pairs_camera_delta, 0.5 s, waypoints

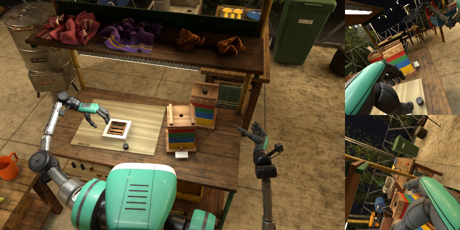R 322 50 1138, -55 -68 49, 76 -16 63, 96, tips 15 -12 123, 21 106 124, 4 106 125, -13 107 122, -28 104 102. L -366 45 1367, 38 76 53, -93 32 20, 52, tips 15 -13 124, 21 -80 125, 4 -80 125, -13 -80 121, -27 -82 109. Base. Camera 1264, 0 -68 -73

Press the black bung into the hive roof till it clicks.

R: position x=+0 y=+0 z=+1 | L: position x=+98 y=+99 z=+123 rotation rx=-0.2 ry=-11.3 rz=+14.3 grip=+1 thumb thumb_x=+0 thumb_y=+0 thumb_z=+0 index index_x=+0 index_y=+0 index_z=+0 middle middle_x=+0 middle_y=+0 middle_z=+0 little little_x=+0 little_y=+0 little_z=+0 | base forward=+0 left=+0 turn_left=+0.0
